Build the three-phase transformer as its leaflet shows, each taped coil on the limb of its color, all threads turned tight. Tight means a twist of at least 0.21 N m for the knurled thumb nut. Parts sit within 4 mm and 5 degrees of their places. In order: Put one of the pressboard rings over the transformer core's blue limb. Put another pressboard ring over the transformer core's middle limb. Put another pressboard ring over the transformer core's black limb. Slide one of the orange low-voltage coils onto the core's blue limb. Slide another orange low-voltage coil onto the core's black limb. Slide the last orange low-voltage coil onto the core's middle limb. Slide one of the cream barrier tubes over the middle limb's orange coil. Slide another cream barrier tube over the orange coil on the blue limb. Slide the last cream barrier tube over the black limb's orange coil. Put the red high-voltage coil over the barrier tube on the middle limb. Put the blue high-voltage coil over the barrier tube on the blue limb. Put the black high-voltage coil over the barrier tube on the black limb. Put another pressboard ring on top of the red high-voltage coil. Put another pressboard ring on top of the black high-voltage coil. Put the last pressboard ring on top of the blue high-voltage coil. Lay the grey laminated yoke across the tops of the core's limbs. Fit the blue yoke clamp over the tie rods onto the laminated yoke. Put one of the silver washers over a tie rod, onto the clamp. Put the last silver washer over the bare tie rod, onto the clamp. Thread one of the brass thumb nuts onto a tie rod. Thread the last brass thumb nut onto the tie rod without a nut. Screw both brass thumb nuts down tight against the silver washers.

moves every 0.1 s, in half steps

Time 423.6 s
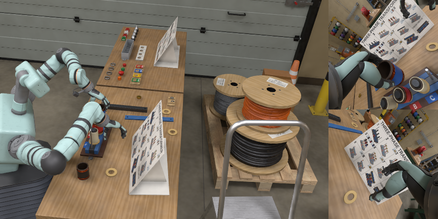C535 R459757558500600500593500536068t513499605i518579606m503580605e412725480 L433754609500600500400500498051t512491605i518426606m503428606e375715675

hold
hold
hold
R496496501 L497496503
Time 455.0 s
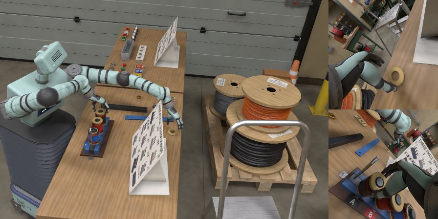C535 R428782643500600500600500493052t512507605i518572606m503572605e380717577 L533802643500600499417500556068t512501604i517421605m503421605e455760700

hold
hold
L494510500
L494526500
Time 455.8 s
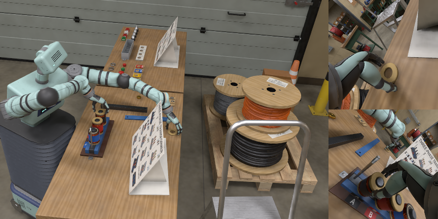C535 R428782643500600500600500493052t512507605i518572606m503572605e380717577 L533811643500600499417501556068t512501604i517421605m503421605e454765701

L496506499
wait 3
Lm501499501
Rt501506500i500495500
L496498499
L496500499
hold
Lm500498500
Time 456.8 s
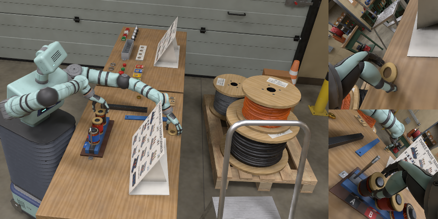C535 R428782643500600500600500493052t513507605i518572606m503572605e380717577 L533812643501600499417501556068t512501604i517421605m503421605e454766701

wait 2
Rt501503500i500498500m500499500 Lt500494500i500507500m500505500
Rt499500500i499500500m500499500 Lt500488500i500513500m500511500
Rt500499500i500501500m500501500 Lt500487500i500512500m500512500
Rt500498500i500502500m500502500 Lt500494500i500506500m500507500
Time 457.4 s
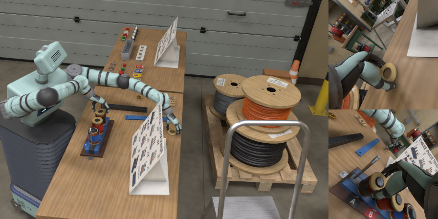C535 R428782643500600500600500493055t512506605i518573606m503573605e380717577 L533812642501600499417501556054t512496604i518430605m503430605e454766701

Rt500498500i500502500m500503500 Lt501500500i500500501m500505500
Rt500497500i500503500m500504500 Lt501496500i500502500m500501500
Rt500496500i500504500m500505500 Lt501491500i500506500
Rt500496500 Lm500501500
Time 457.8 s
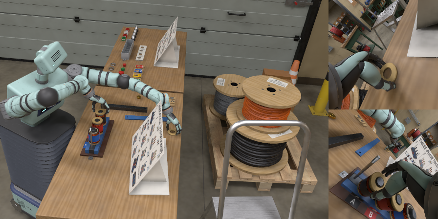C535 R428782643500600500600500493063t512502605i518577606m503578605e380717577 L533812642501600499417501556053t513496604i518430605m503430605e454766701

Lt500491500
Lm500502500
R497486497i500501500
R495466491500502500500
R492456477500504500500
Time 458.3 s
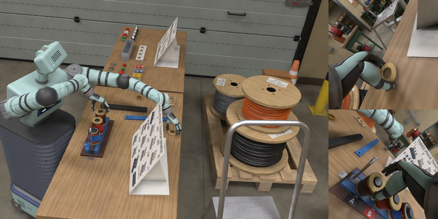C535 R427780643500600500600500493066t512500605i518578606m503579605e379716576 L533812642501600499417501556053t513496604i518430605m503431605e454766701

R488456460500506500500
R481462441500508500500
R477470423500510500500
R473474412498512501500 L496486501
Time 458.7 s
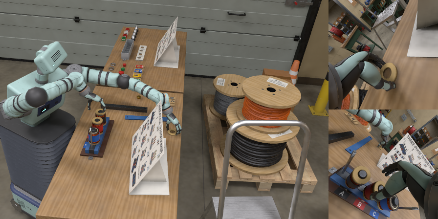C535 R424771630500600500599500487066t512500605i518579606m503579605e370712566 L533812642501600499417501556053t513495604i518430605m503430605e454766701

R473474408498512501500 L496462501
R472472408498512501500 L494432500
R469472407500514500500 L487412498
R469474407500514500500 L482400498e499450496
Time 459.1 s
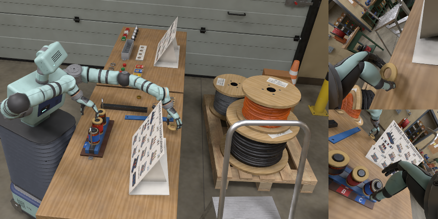C535 R419766609501600500597499477066t512500605i518579606m503579605e354712552 L532799642501600499417501556053t512495604i518430605m503430605e455760702

R471478406498514501500 L479396495501500502500
R472480404499514503500 L479392495
R473482406499512503500 L481394494
R473484406498512501500 L481394494
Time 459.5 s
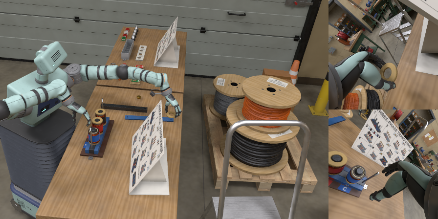C535 R413761588500600501595500468066t512500605i518579606m503579605e337716543 L528776641500600499417500556053t512495604i518430605m503430605e454748701

R470484404498514501500 L478394493
R471484406498514501500 L477394495
R472484408498514501500 L475396494
R473486412498512501500 L469410492
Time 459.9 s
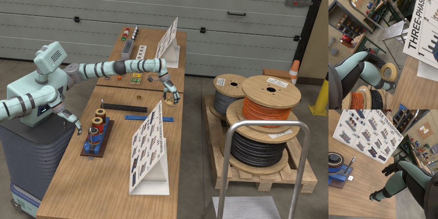C535 R408759570500600500591500459066t512500605i518579606m503579605e321721537 L525756640500600499417500556053t512495604i518430605m503430605e450736694

R476488421498512501500 L460430489
R482488438498510501500e487510498 L445452483e495478515
R487490458500506500500e481504500 L428474477e501488538
R491492476499504498500 L412490474
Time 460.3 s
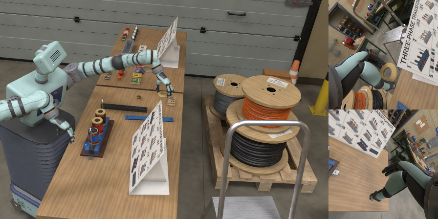C535 R403757552500600501588501452066t512500605i518579606m503579605e313724536 L513742635500600500417501556053t512495604i518430605m503430605e449730698

L403504471
R499496498 L401514467
R498498501 L403526467
L406534468
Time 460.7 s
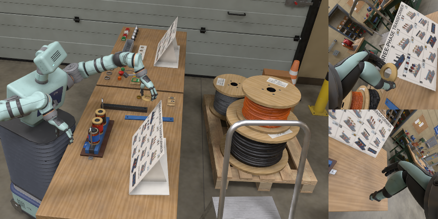C535 R402756551500600500587500451066t512500605i518579606m503579605e312725536 L492745627501600500417501556053t512495604i518430605m503430605e449730706

L406540468
L406542470
L406542470
L406542468
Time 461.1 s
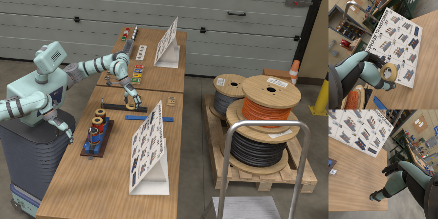C535 R402756551500600500587500451066t512500605i518579606m503579605e312725536 L471754620501600499417501556053t512495604i518430605m503430605e449730706

L408540467501500502500
L408540467
L406540470
L409540471
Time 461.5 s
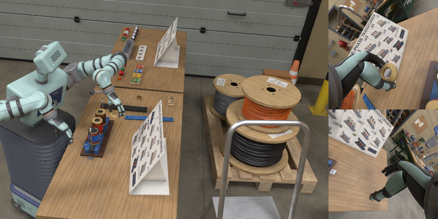C535 R402756551500600500587500451066t512500605i518579606m503579605e312725536 L451764612501600500417501555053t512495604i518430605m503430605e448728698

L408538469
L413536471
L421532475
L436526480
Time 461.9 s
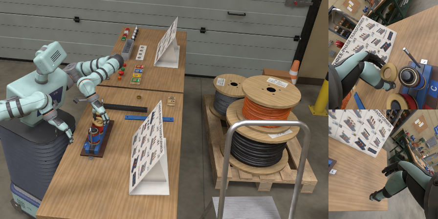C535 R402756551500600500587500451066t512500605i518579606m503579605e312725536 L432773605500600500417500556053t512495604i518430605m503430605e444725686

L452518485
L472510493
L489502500
hold
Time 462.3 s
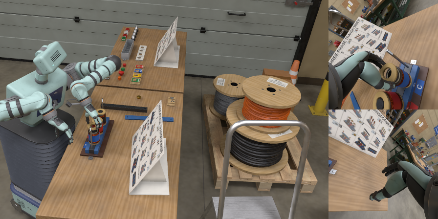C535 R402757551500600500587500451066t512500605i518579606m503579605e312725536 L425776602500600500417500556053t512495604i518430605m503430605e442724681

hold
hold
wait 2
R500496506
hold
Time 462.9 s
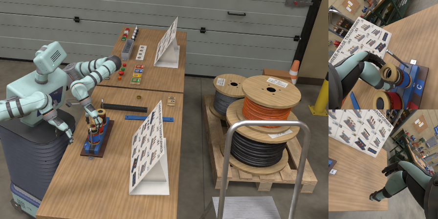C535 R402756551500600500587500451066t512500605i518579606m503579605e313725536 L425776602500600500417500556053t512495604i518430605m503430605e442724681

hold
hold
L499508503
L501518502
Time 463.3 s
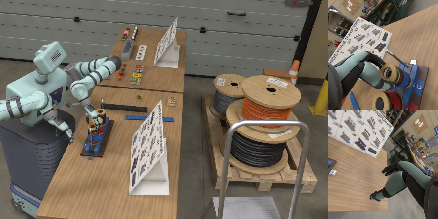C535 R403756551500600500587500451066t512500605i518579606m503579605e313725536 L425777602500600500417500556053t512495604i518430605m503430605e442725681

L501518502
L499512503
L499510503
L499510503
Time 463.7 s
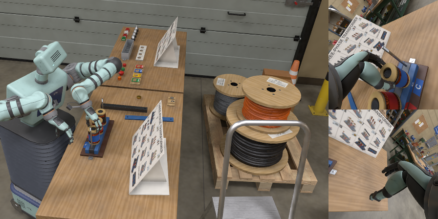C535 R403756551500600500587500451066t512500605i518579606m503579605e313725536 L425781602500600500417500556053t512495604i518430605m503430605e443727680

hold
L499500503
hold
hold
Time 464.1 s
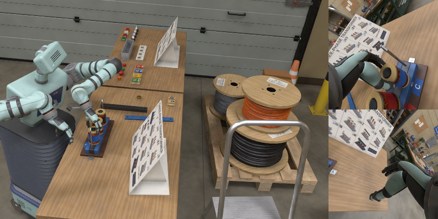C535 R403756551500600500587500451066t512500605i518579606m503579605e313725536 L425782602500600500417500556053t512495604i518430605m503430605e443728680

Lt500492501m501502500
Lt500494501i500502500m501501500
Lt500501501i500497501m501495501
Lt501508501i501487501m501488501
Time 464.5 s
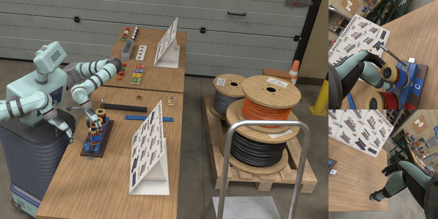C535 R403756551500600500587500451066t512500605i518579606m503579605e313725536 L425782602500600500417500556055t512496605i518428606m504429606e443728680

Lt501513499i502486499m501484500
Lt501513498m501485499
Li501494498
Lt500504499
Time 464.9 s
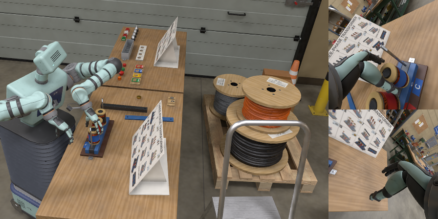C535 R403756551500600500587500451066t512500605i518579606m503579605e313725536 L425782602500600500417500556081t513509604i520417606m505411606e443728680

hold
L499494504t500493501i500501500m500503500
L501476508t500488501i500507500m500509500
L501458515500504500500t500487501i500510500m500512500
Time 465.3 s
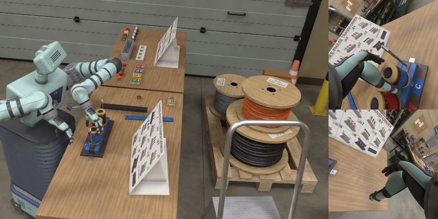C535 R403757551500600500587500451066t512500605i518579606m503579605e313725536 L425780603500600500417500556076t513504604i520417606m505414605e443726681

L507456531500510500500t500488500m500512500
L516460552500516500500t500489500i500508499m500512500
L523466570500522500500t500494500i500508500m500510500
L528472585500526500500t500496500i500504500m500505500
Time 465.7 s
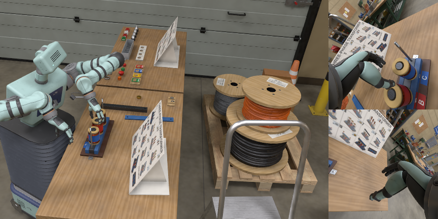C535 R402756551500600500587500451066t512500605i518579606m503579605e313725536 L428772611500600500423500563052t513492605i520427605m505428605e446725695

L528474592501528502500m500501500
L529474594501530502500t500494500i500502500m500502500
L530476596502530499500t499500500i501500500m500501500
L530480596502530499500t500496500i500503500m500503500
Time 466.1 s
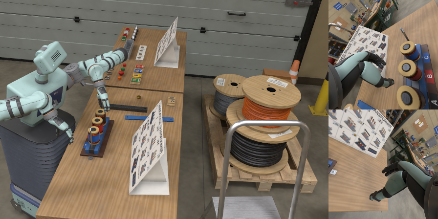C535 R403756551500600500587500451066t512500605i518579606m503579605e313725536 L434767630500600499439501579044t513487605i520431606m505432605e447731723

L531492593503530501500t500502500i500501500m500501500
L530508591503530501500
L527528588501528502500m500499500
L528544584501526502500
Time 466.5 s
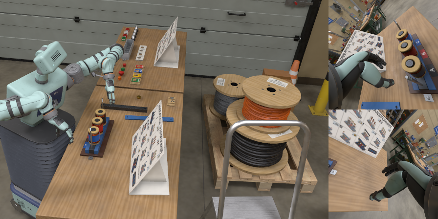C535 R403756551500600500587500451066t512500605i518579606m503579605e313725536 L441768651500600499458501591043t513488605i520432606m505433605e437737748

L527552582502526499500
L524552580502526499500
L524552579500526500500
L526552578500526500500
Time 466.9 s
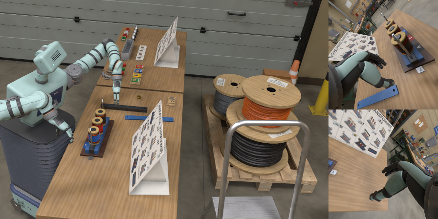C535 R403756552500600500587500451066t512500605i518579606m503579605e313725536 L447781671500600499480501598044t513489605i520432606m505432605e421736764

L526552578502526499500
L525552576502524499500
L520546569502522499500
L518540562502520499500
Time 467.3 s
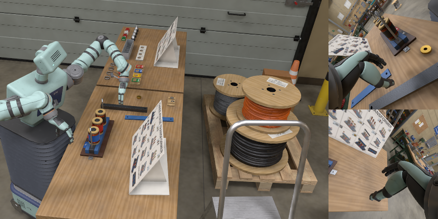C535 R403756552500600500587500451066t512500605i518579606m503579605e313725536 L453792686499600499495501600044t513489605i520432606m505432605e412734768

L512530547502516499500
L509520531502512499500
L504508518
hold
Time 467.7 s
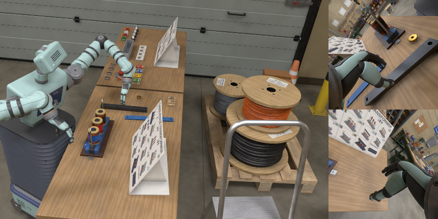C535 R403756552500600500587500451066t512500605i518579606m503579605e313725536 L456798695499600500506501600044t513489605i520432606m505432605e411734769

hold
hold
hold
hold
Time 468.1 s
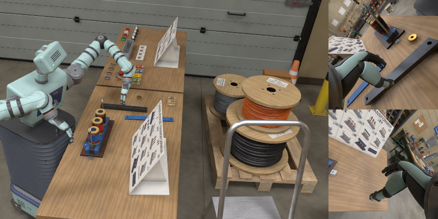C535 R403756552500600500587500451066t512500605i518579606m503579605e313725536 L456798695500600500506500600044t513489605i520432606m505432605e411734769

Le505512502
hold
Le506518504
L498498501
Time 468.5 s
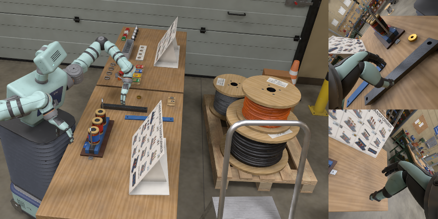C535 R403756552500600500587500451066t512500605i518579606m503579605e313725536 L456798695500600500506500600044t513489605i520432606m505432605e411736770

Le505516502
hold
Le505516502
hold
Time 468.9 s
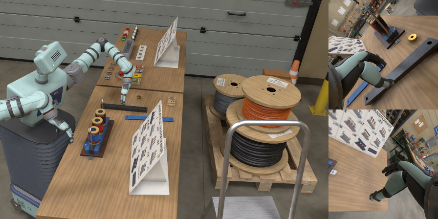C535 R403756552500600500587500451066t512500605i518579606m503579605e313725536 L456798695500600500507500600044t513489605i520432606m505432605e411740771

hold
hold
hold
L497514499
L497530499
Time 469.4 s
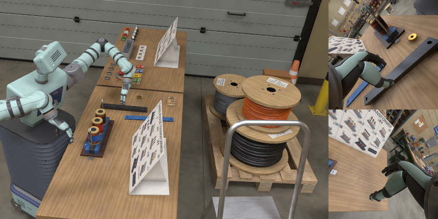C535 R403756552500600500587500451066t512500605i518579606m503579605e313725536 L456800695500600500506500600044t513489605i520432606m505432605e412740771

L499540498499502498500
L499542498
L498534501
L498522501
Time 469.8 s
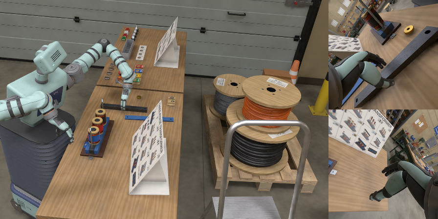C535 R403756552500600500587500451066t512500605i518579606m503579605e313725536 L456808695500600500507500600044t513489605i520432606m505432605e414740769

L496510501
hold
hold
hold
hold
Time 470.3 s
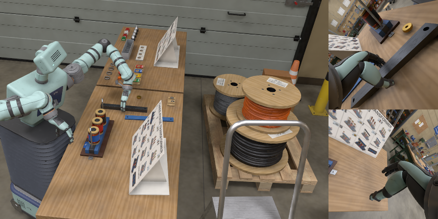C535 R403756552500600500587500451066t512500605i518579606m503579605e313725536 L456811695500600500507500600044t513489605i520432606m505432605e415740769

L499498498
hold
L497496499
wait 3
Lt500494500i500505500m500506500
